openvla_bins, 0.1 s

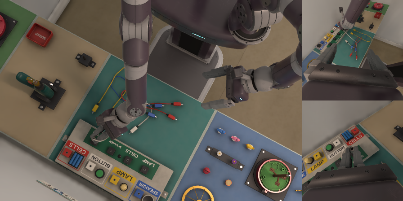R -193 131 1297, -65 53 54, -54 -82 16, 12. L 171 -31 1120, -81 17 56, 9 -91 41, 94. Base. Camera 1385, 1 -21 -98

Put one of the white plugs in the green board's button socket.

127 129 130 127 129 128 1 128 128 128 128 128 128 255 128 128 128
